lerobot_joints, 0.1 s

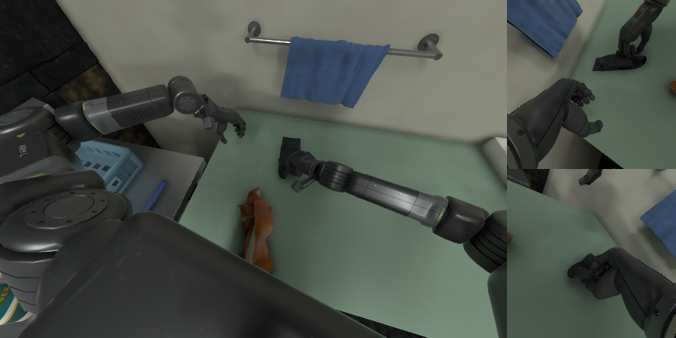R joints 71 25 -99 99 28 -36 53, 462 64 21, 15 18 -97, 63 74 23, 5, tips 16 41 121, 21 60 124, 4 62 124, -13 60 121, -28 62 109. L joints 58 77 -62 117 77 -52 7, 431 298 132, 0 0 -100, -84 54 0, 46, tips 15 -16 124, 21 -77 125, 4 -77 125, -13 -78 121, -28 -80 109. Torso joints 300. Base. Head 26 54. Camera 73 33 579, 50 25 -83, 43 -90 -1
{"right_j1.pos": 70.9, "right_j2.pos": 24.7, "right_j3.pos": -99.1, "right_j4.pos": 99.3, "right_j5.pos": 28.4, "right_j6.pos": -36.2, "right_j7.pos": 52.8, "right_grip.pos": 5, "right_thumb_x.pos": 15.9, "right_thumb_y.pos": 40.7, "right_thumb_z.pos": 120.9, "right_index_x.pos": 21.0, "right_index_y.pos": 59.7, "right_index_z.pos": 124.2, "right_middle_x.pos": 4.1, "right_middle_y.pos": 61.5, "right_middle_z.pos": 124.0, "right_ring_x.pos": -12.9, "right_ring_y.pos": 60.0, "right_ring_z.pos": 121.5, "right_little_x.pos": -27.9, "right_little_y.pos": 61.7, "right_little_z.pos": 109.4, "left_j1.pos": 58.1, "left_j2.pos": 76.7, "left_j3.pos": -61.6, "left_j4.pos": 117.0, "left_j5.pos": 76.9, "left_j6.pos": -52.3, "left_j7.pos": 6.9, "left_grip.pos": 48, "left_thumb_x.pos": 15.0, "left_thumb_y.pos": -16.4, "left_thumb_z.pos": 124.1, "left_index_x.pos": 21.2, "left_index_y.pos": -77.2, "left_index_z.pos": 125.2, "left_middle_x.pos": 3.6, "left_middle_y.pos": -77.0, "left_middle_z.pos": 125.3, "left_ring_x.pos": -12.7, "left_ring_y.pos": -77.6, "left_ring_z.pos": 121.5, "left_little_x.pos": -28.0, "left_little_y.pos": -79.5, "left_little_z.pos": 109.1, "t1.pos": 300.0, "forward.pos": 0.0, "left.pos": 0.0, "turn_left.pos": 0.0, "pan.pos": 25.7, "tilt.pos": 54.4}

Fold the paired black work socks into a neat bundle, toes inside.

{"right_j1.pos": 71.0, "right_j2.pos": 24.1, "right_j3.pos": -99.1, "right_j4.pos": 98.7, "right_j5.pos": 28.8, "right_j6.pos": -36.2, "right_j7.pos": 52.7, "right_grip.pos": 0, "right_thumb_x.pos": 17.8, "right_thumb_y.pos": 59.2, "right_thumb_z.pos": 113.0, "right_index_x.pos": 20.5, "right_index_y.pos": 48.1, "right_index_z.pos": 120.1, "right_middle_x.pos": 4.1, "right_middle_y.pos": 55.6, "right_middle_z.pos": 122.0, "right_ring_x.pos": -12.9, "right_ring_y.pos": 58.2, "right_ring_z.pos": 121.5, "right_little_x.pos": -27.9, "right_little_y.pos": 60.5, "right_little_z.pos": 109.4, "left_j1.pos": 58.1, "left_j2.pos": 76.7, "left_j3.pos": -61.6, "left_j4.pos": 117.0, "left_j5.pos": 76.9, "left_j6.pos": -52.3, "left_j7.pos": 6.8, "left_grip.pos": 48, "left_thumb_x.pos": 15.1, "left_thumb_y.pos": -16.1, "left_thumb_z.pos": 124.1, "left_index_x.pos": 21.1, "left_index_y.pos": -76.5, "left_index_z.pos": 125.2, "left_middle_x.pos": 3.6, "left_middle_y.pos": -76.6, "left_middle_z.pos": 125.3, "left_ring_x.pos": -12.6, "left_ring_y.pos": -76.9, "left_ring_z.pos": 121.5, "left_little_x.pos": -27.9, "left_little_y.pos": -79.7, "left_little_z.pos": 109.1, "t1.pos": 299.9, "forward.pos": -0.1, "left.pos": 0.2, "turn_left.pos": 0.0, "pan.pos": 25.7, "tilt.pos": 54.4}
